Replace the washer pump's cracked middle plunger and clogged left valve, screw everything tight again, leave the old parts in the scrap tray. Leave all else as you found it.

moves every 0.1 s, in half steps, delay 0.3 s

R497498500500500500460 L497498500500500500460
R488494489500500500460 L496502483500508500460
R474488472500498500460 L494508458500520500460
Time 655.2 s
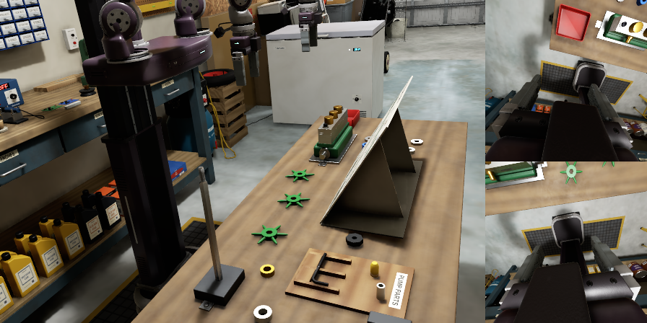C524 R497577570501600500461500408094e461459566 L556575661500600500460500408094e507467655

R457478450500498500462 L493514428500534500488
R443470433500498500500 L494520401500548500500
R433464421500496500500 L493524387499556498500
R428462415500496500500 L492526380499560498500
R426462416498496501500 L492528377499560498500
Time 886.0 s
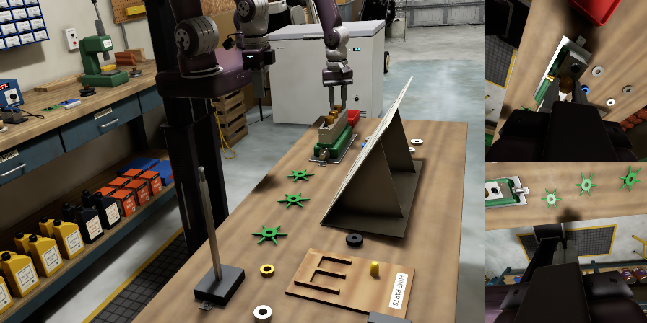C524 R505581538500600500463500407005e472469567 L569617603500600500600500501028e546496623

hold
hold
L498498501500514500510
L498498501500532500508
L498498501500568500500
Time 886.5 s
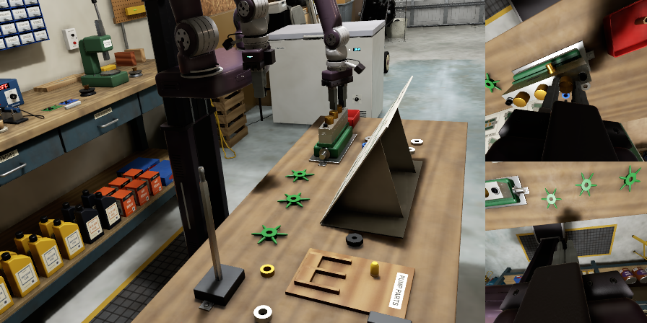C524 R505581538500600500463500407005e472469567 L569617603500600500586500552028e546496623

L498498501500600500500
L498500501500616500500
L498500501500618500500
L498498501500618500500
L498498501498618501500
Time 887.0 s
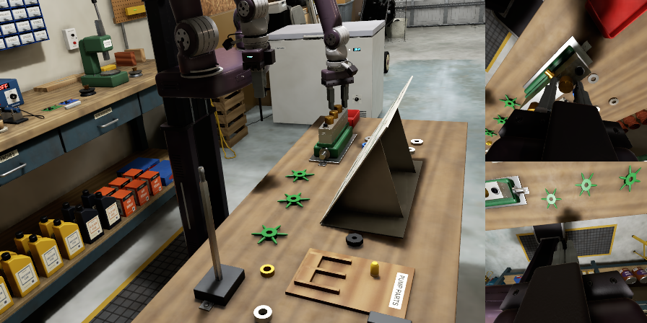C524 R505581538500600500463500407005e472469567 L569616602500600500600500507036e546496623

L500498503498618501500
L500498503500618500500
L498498501500618500500
L498498501500618500500
L498500501500618500500
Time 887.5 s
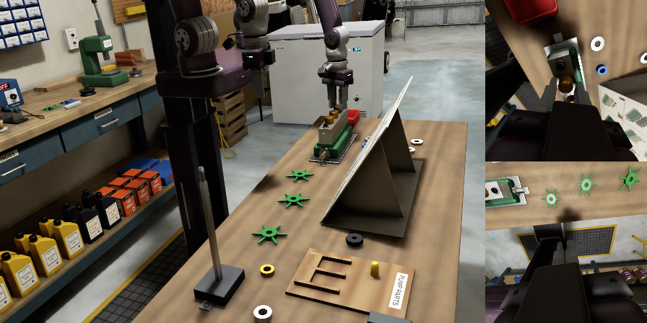C524 R505581538500600500463500407005e472469567 L569617602500600500552500414036e546496623

L498500501500618500500
L497498503500618500500
L497498503500618500500
L498498501499618498500
L498498501499618498500
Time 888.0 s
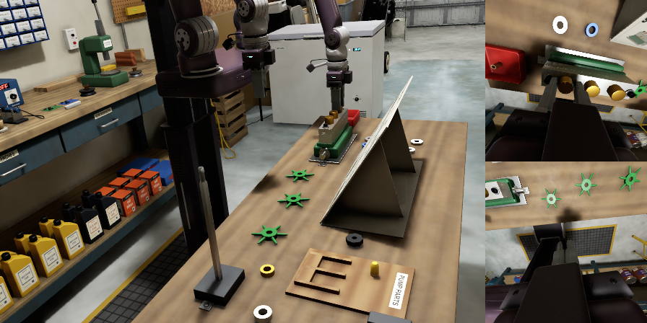C524 R505581538500600500463500407005e472469567 L569617602500600500447500415036e546496623

L500498503500620500500
L500498503500618500500
L498498501500618500500
L498498501499618498500
L498500501499620498500
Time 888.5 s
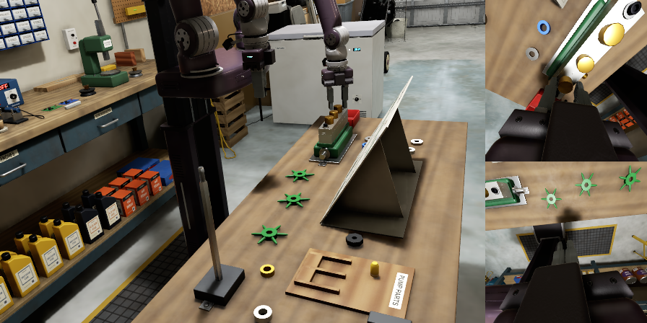C524 R505581538500600500463500407005e472469567 L569617603500600500400500509036e546496623

L498498501502618499500
L498498501502618499500
L498498501500610500500
L498500501498570501500
hold
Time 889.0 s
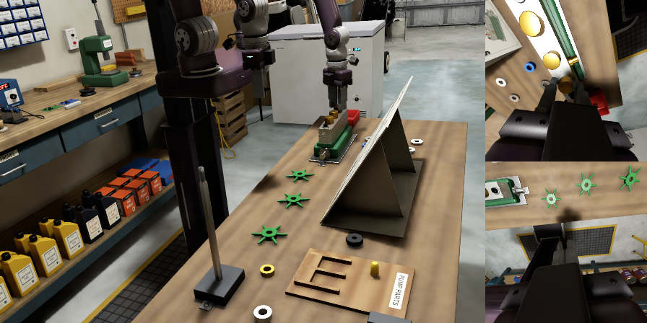C524 R505581538500600500463500407005e472469567 L569617603500600500462500593036e546496623

L500498503499504498500
hold
hold
L498498501500486500464
L498498501500466500500
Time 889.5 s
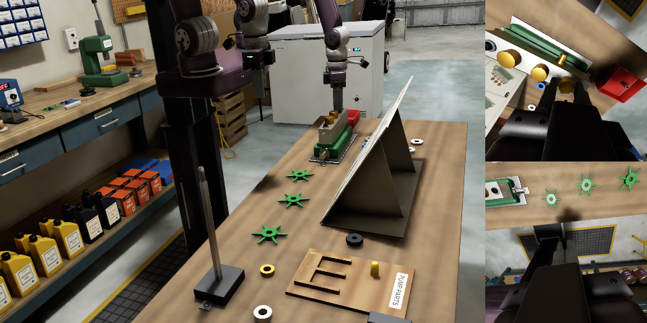C524 R505581538500600500463500407005e472469567 L569617603500600500515500599036e546496623

L498498501500432500500
L498498501500400500500
L498498501500384500500
L498498501500382500500
L498498501500382500500
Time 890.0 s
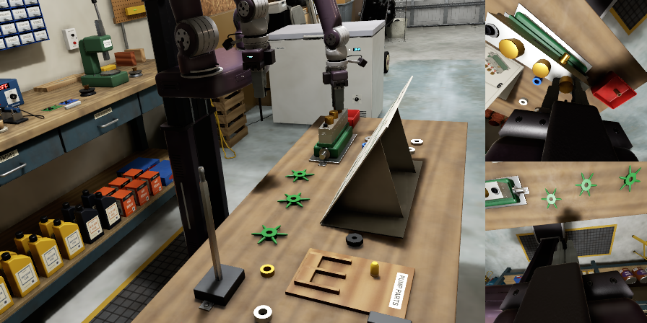C524 R505581538500600500463500407005e472469567 L569617603500600500488500599028e546496623

L498498501500382500500
L498498501500382500500
L498498501500380500500
L498498501500382500500
L498498501500382500500
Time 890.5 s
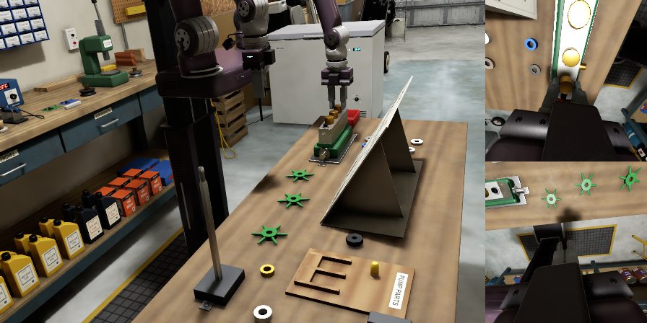C524 R505581538500600500463500407005e472469567 L569616603500600500407500536028e546496623

L498498501500380500500
Re500502500 L498498501500382500500e505496496
L498498501500382500500
L498498501500382500500
L498498501500382500500
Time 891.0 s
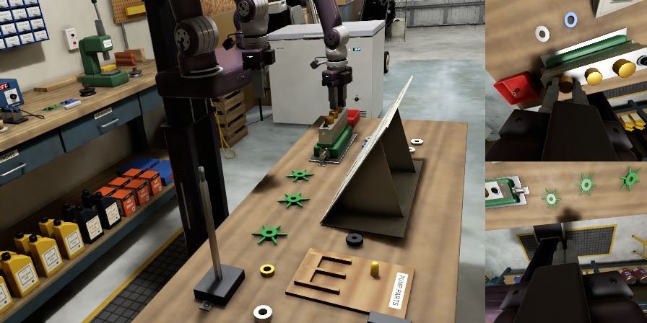C524 R505581538500600500463500407005e472469567 L569616603500600500426500433028e546496623

L498498501500380500500
L498498501500380500500
L498498501500382500500
L498498501500382500500
L498498501500382500500
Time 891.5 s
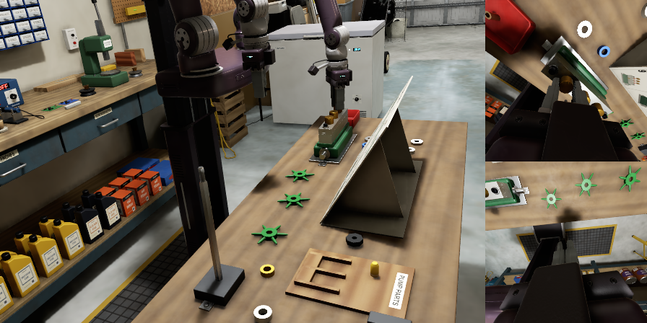C524 R505581538500600500463500407005e472469567 L569616603500600500526500403028e547496623

L498498501500382500500
L498498501500382500500
L498498501500382500500
L498498501500390500500
L498498501500430500500
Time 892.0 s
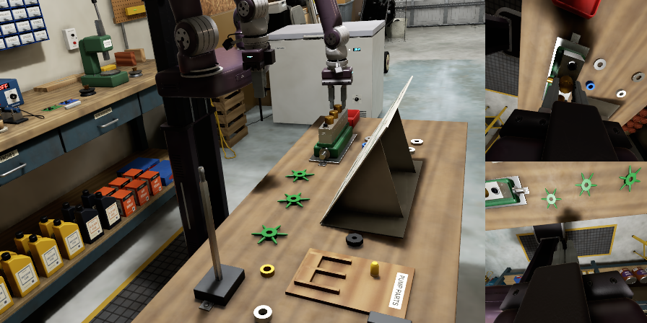C524 R505581538500600500463500407005e472469567 L569616603500600500598500479028e547496623

L498498501500474500500
hold
hold
L498498501500512500510
L498498501500532500508
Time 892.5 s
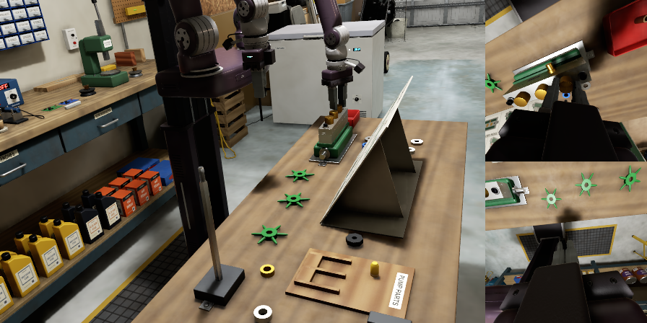C524 R505581538500600500463500407005e472469567 L569616603500600500586500551028e547496623

L498498501500568500500
L498500501500600500500
L498500501500614500500
L498498501500618500500
L498498501500618500500
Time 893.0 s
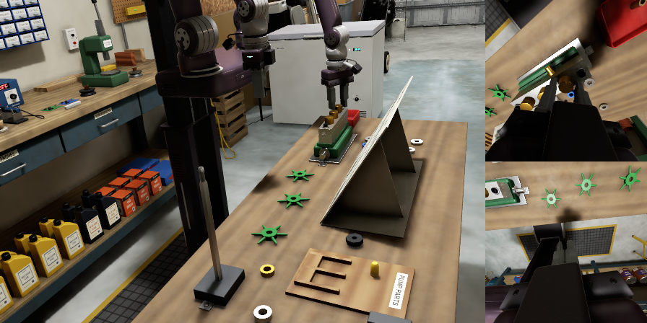C524 R505581538500600500463500407005e472469567 L569616602500600500596500527036e547496623

L498498501500618500500
L500498503500618500500
L500498503500618500500
L497498503500620500500
L497498503500618500500
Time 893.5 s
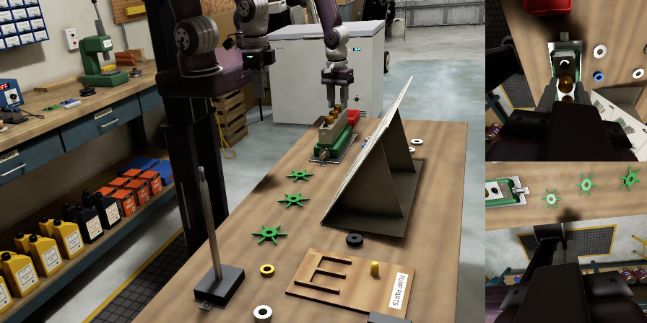C524 R505581538500600500463500407005e472469567 L569616602500600500569500428036e547496623

L498500501500618500500
L498500501500618500500
L498498501500618500500
L498498501500618500500
L498498501500618500500
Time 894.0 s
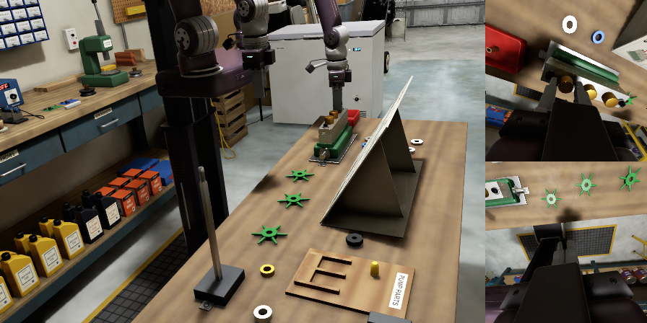C524 R505581538500600500463500407005e472469567 L569616603500600500467500406036e547496623

L500498503500618500500
L500498503500618500500
L498498501500618500500
L498498501499620498500
L498498501499620498500
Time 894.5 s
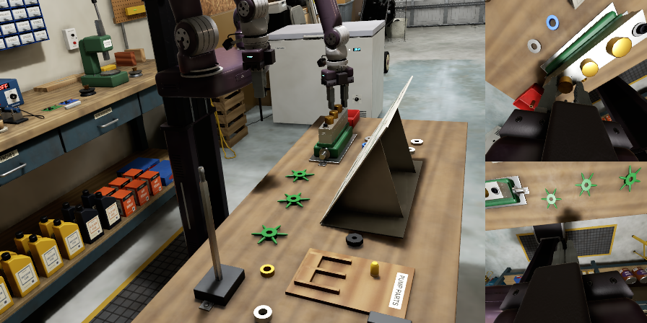C524 R505581538500600500463500407005e472469567 L569616603500600500401500487036e547496623

L498500501500618500500
L498500501500618500500
L498498501499618498500
L498498501499610498500
L498498501500570500500
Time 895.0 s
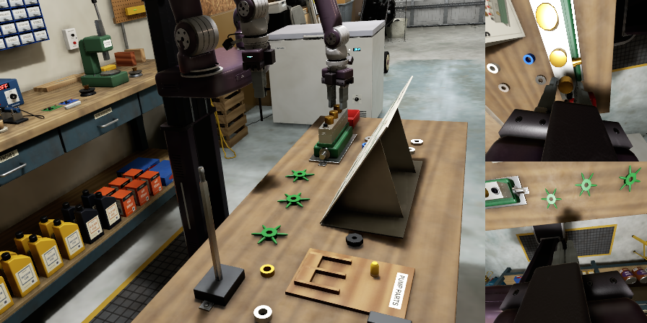C524 R505581538500600500463500407005e472469567 L569616603500600500443500582036e547496623

L500498503500526500500
hold
hold
L498498501500486500464
L498498501500466500500
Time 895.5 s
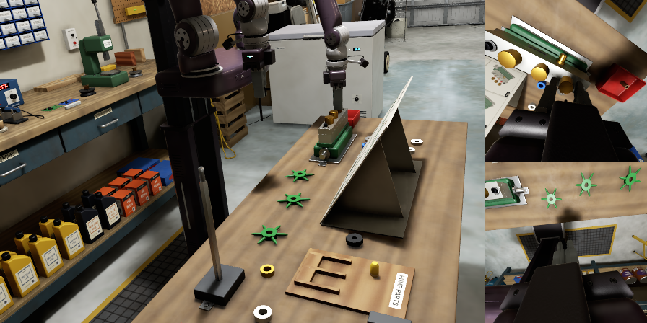C524 R505581538500600500463500407005e472469567 L569616603500600500515500599036e547496623

L498498501500432500500
L498498501500400500500
L498498501500384500500
L498498501500382500500
L498498501500382500500
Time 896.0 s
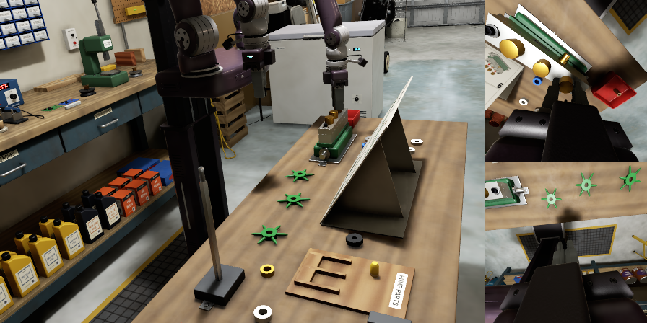C524 R505581538500600500463500407005e472469567 L569616603500600500489500599028e547496623

L498498501500382500500
L498498501500382500500
L498498501500382500500
L498498501500382500500
L498498501500380500500
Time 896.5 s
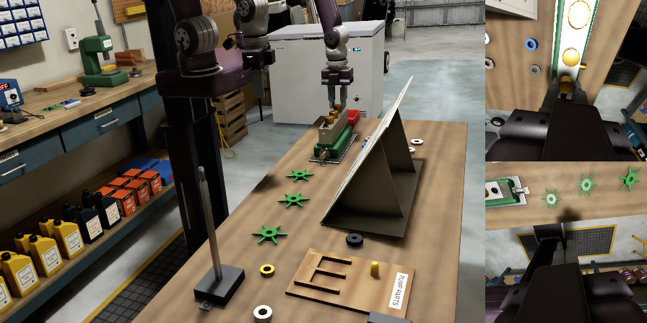C524 R505581538500600500463500407005e472469567 L569616603500600500407500536028e546496623

L498498501500380500500
L498498501500382500500
L498498501500382500500
L498498501500382500500
L498498501500382500500
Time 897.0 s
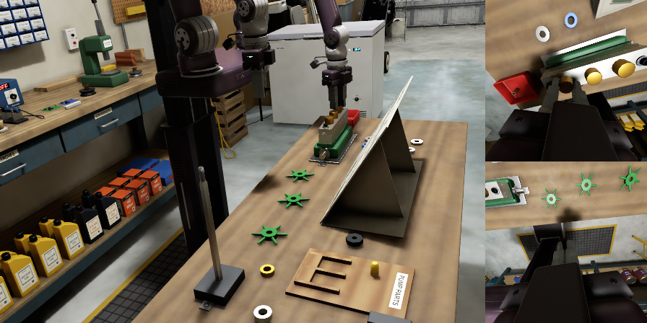C524 R505581538500600500463500407005e472469567 L569616603500600500426500433028e546496623

L498498501500382500500
L498498501500382500500
L498498501499382498500
L498498501499380498500
L498498501500382500500
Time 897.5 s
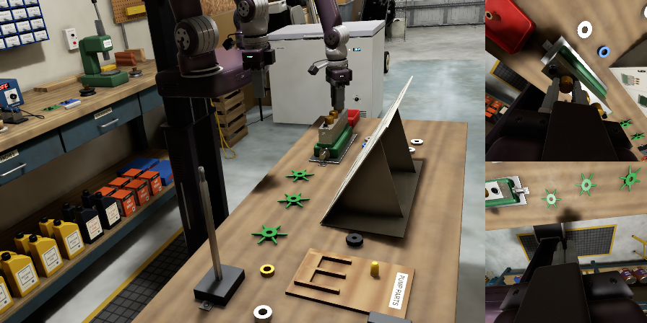C524 R505581538500600500463500407005e472469567 L569616603500600500526500403028e546496623

L498496501500382500500
L498496501500382500500
L498496501500382500500
L498494501500390500500
L498496501499430498500
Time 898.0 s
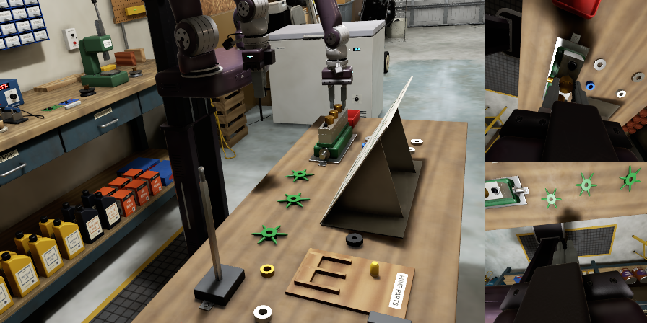C524 R505581538500600500463500407005e472469567 L569616602500600500598500479028e546496623

L498498501499474498500
hold
hold
L500482503
L497468503
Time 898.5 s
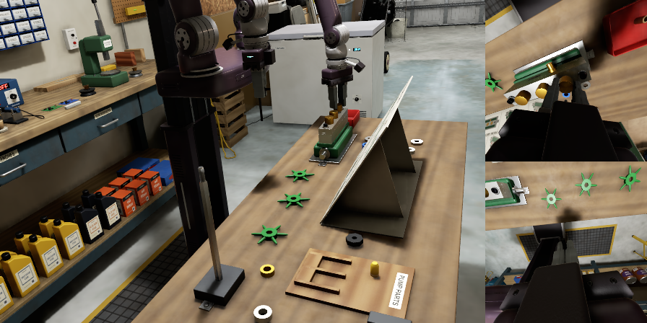C524 R505581538500600500463500407005e472469567 L569615602500600500586500552028e546495623

L489462499500506500500
L477464491500514500500
L450476476501524502500
L420490462501536502500
L401500452500544500500
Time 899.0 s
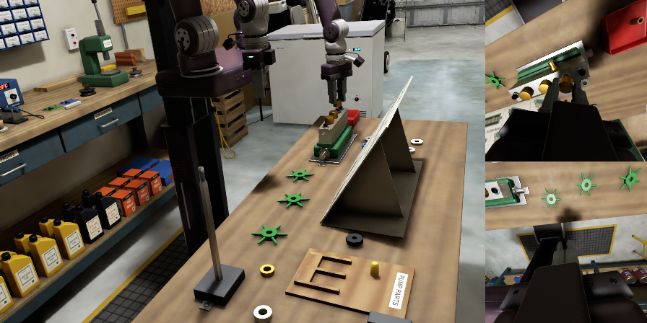C524 R505581538500600500463500407005e472469567 L569610602500600499586500550028e544491625

L393504448498548501500
L393516448500550503500
L404536455500550503500
L438572471498548501500
L474602487497548503500
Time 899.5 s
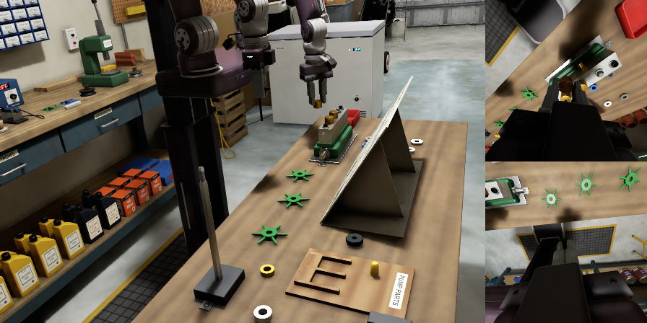C524 R505581538500600500463500407005e472469567 L548608592501600500598499519028e530488619

L494614499497548503500
L501604502498542501500
L500580503497532500500
L500556503497522500500
L500536503499512498500
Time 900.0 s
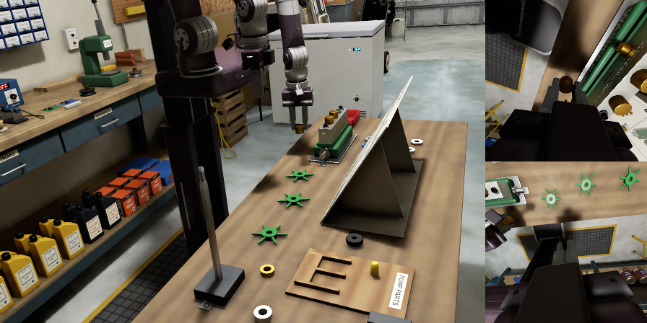C524 R505581538500600500463500407005e472469568 L534628585500600501597500474028e526504604

L500526503499506498500
L500518503
L500514503
L500508500
hold
